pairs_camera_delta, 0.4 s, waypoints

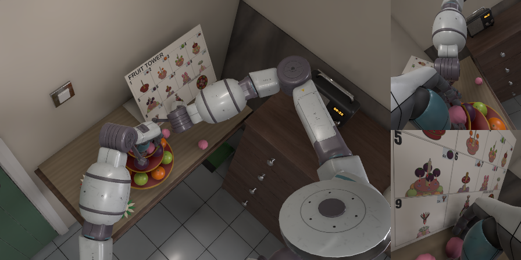R -82 -33 1756, -10 48 87, 14 -86 49, 49, tips 21 23 153, 30 93 154, 6 93 154. L -167 61 1442, -8 47 88, -60 68 -42, 30, tips 22 -33 153, 31 -84 154, 6 -83 154. Base. Camera 1577, 9 -47 -88

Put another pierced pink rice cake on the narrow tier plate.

R: position x=-1 y=+0 z=+0 grip=-11 thumb thumb_x=+0 thumb_y=+7 thumb_z=+0 index index_x=+0 index_y=-6 index_z=+0 middle middle_x=+0 middle_y=-6 middle_z=+0 | L: position x=+0 y=+0 z=+1 rotation rx=-0.1 ry=+0.0 rz=+0.0 grip=-14 thumb thumb_x=+1 thumb_y=+0 thumb_z=+0 index index_x=+0 index_y=+1 index_z=+0 middle middle_x=+0 middle_y=+1 middle_z=+0 | base forward=+0 left=+0 turn_left=+0.0
